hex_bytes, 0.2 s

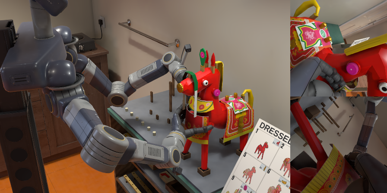R 171 622 1083, 86 -18 48, -48 2 88, 96, tips 16 -22 117, 21 116 118, 4 112 123, -13 112 119, -28 106 101. L 152 551 1136, -23 4 -97, -87 -45 18, 0, tips 15 -40 124, 23 -54 126, 7 -53 125, -10 -43 56, -22 -42 51. Base. Camera 832, -2 44 90, 100 4 0

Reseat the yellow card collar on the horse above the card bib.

8038058157EB8338000008008008008008008008008008008008008008008008007FE8037F7800800800FFF800800800800800800800800800800800800800800800800800800
